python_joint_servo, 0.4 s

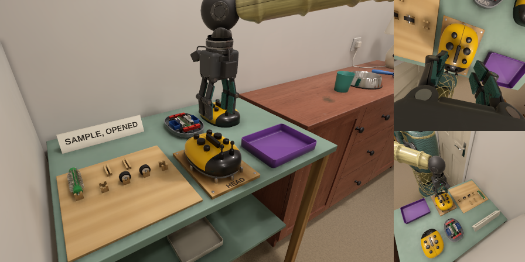R joints 146 40 41 100 -51 -79 51, 717 -265 987, 0 0 -100, -22 -98 0, 60. Torso joints 410. Camera 336 173 1244, 63 -60 -49, -69 -72 -1
arm.servo_j([2.543, 0.698, 0.718, 1.745, -0.898, -1.387, 0.886])
arm.gripper.move(0.060)
torso.move(0.410)

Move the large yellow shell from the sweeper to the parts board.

arm.servo_j([2.524, 0.677, 0.720, 1.734, -0.897, -1.360, 0.897])
